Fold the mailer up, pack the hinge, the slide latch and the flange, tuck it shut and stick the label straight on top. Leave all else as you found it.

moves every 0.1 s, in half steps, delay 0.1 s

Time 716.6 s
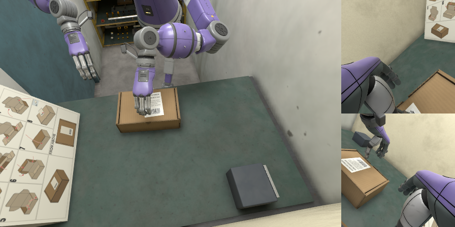C558 R419630386509597477535476410096t516489623i521604625m504604625r487605621e352574470 L472636351499599487515513598059t515490625i521416626m504416625r488416622e543614411

L477468576509540496500e519478502
L475466577509540496500
L474466575510540498500
L474468575510540498500
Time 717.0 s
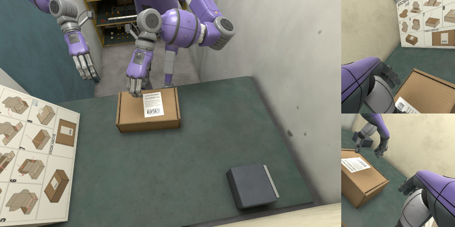C558 R419630386509597477535476410096t516489623i521604625m504604625r487605621e352574470 L468629367499600493542507590060t515491625i521416626m504416625r488415622e546610411

L476468574510540498500
L477470568509536496500
L486480542506522499500
L493492518
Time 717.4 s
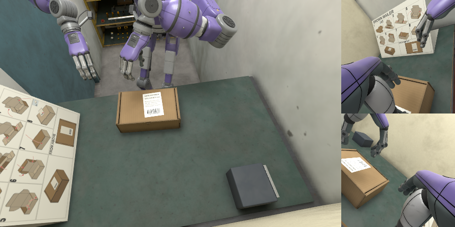C558 R419630386508597477535476410096t516489623i521604625m504604625r487605621e352574470 L463623381500600499564501577060t515491625i521416626m504416625r488415622e546608410

hold
hold
hold
hold
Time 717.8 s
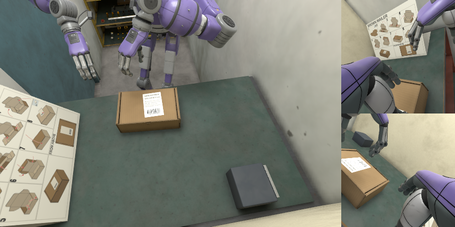C558 R419630386508597477535476410096t516489623i521604625m504604625r487605621e352574470 L463622382500600499565501576060t515491625i521416626m504416625r488415622e546608410

hold
hold
hold
hold
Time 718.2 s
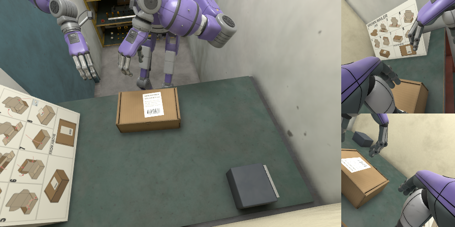C558 R419630386508597477535476410096t516489623i521604625m504604625r487605621e352574470 L463622382500600499565501576060t515491625i521416626m504416625r488415622e546608410

hold
hold
hold
hold
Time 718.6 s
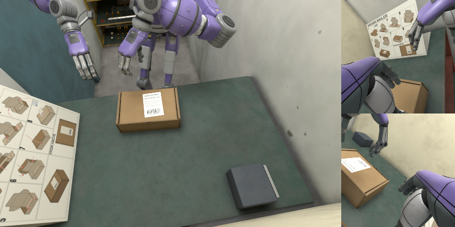C558 R419630386508597477535476410096t516489623i521604625m504604625r487605621e352574470 L463622382500600499565501576060t515491625i521416626m504416625r488415622e546608410

done
